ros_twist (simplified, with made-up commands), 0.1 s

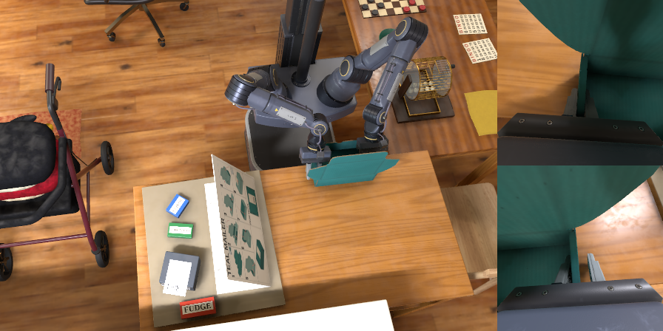R 496 -65 872, 55 -8 -83, -3 -100 7, 27. L 484 168 875, 57 0 -82, -1 -100 0, 9. Base. Camera 1148 -443 2575, -39 7 -92, 14 99 2

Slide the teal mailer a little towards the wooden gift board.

right_twist: {linear: {x: 0.000, y: 0.000, z: 0.000}, angular: {x: 0.00, y: 0.00, z: 0.00}}
right_gripper: {position: 0.026}
left_twist: {linear: {x: 0.000, y: 0.000, z: 0.000}, angular: {x: 0.00, y: 0.00, z: 0.00}}
left_gripper: {position: 0.007}
cmd_vel: {linear: {x: 0.000, y: 0.000}, angular: {z: 0.00}}
